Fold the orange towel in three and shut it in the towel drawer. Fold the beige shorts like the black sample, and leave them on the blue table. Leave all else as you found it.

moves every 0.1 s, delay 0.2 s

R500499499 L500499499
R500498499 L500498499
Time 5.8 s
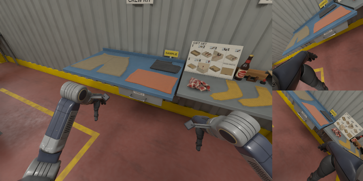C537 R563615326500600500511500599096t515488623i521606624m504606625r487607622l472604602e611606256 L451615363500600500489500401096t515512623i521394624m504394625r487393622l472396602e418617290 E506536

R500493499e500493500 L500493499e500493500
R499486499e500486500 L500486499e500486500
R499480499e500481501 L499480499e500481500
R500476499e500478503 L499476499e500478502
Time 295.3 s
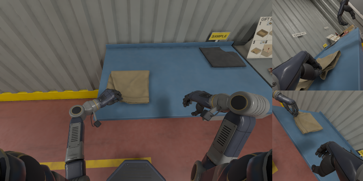C553 R563623318500600500459500591035t515522624i521571625m504571625r488572621l473574609e563632251 L476645347555570546446572456000t514462625i521451625m503451627r487453622l472451609e447633241 E500553

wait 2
L500500499
hold
Lt506461479i497521489m502512493r500498500l500498500
Lt504480491i499506497m501500497r500492500l499492501
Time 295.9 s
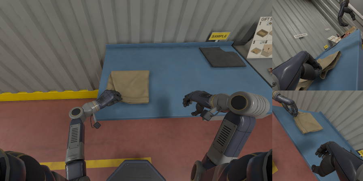C553 R563623318500600500459500591035t515522624i521571625m504571625r488572621l473574609e563632251 L476646347557568547447574458000t514462625i521451625m503451627r487453622l472451609e447633241 E500553

Lt501503499i500488501m499485501r499484500l499482500
Lt501513500i499483501m497485498r500484500l500482500
Lt502516500i499480500m499485498r501489500
Lt500512500i499490499m500493498r501493500l501494499
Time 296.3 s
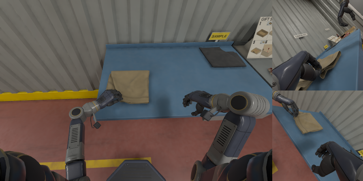C553 R563623318500600500459500591035t515522624i521571625m504571625r488572621l473574609e563632251 L476646347557568547447574458002t514461623i521445626m504441627r487442622l471439610e447633241 E500553

Lt500504500i500498499m500498500
hold
Lt500499500m500501500
Lt500499500
hold
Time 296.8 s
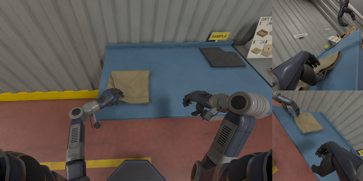C553 R563623318500600500459500591035t515522624i521571625m504571625r488572621l473574609e563632251 L476646347557568547447574458026t515474624i521432625m504432625r487432622l472430609e447633241 E500553

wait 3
L499499498
L498499497
L496499497
L495499496
L495499495
L495498495
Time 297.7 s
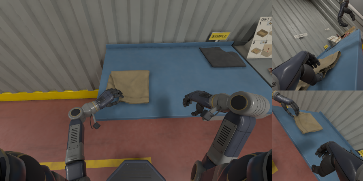C553 R563623318500600500459500591035t515522624i521571625m504571625r488572621l473574609e563632251 L475645346557568547447574458026t515474624i521432625m504432625r487432622l472430609e448633240 E500553

L495498495
L494498494
L493497494
L493497494
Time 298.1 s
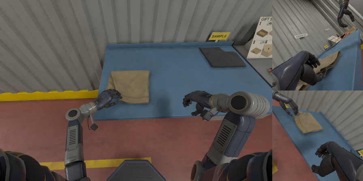C553 R563623318500600500459500591035t515522624i521571625m504571625r488572621l473574609e563632251 L473645345557568547447574458026t515474624i521432625m504432625r487432622l472430609e449633239 E500553

L493497494
L493497493499500501500
L492496492498500502500
L492494492497500502500
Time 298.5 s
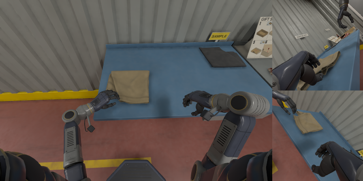C553 R563623318500600500459500591035t515522624i521571625m504571625r488572621l473574609e563632251 L470644342557568547447574458026t515474624i521432625m504432625r487432622l472430609e450633239 E500553

L491493492497500502500
L490492491498500503500
L490491490498500503500
L490491490497500502500
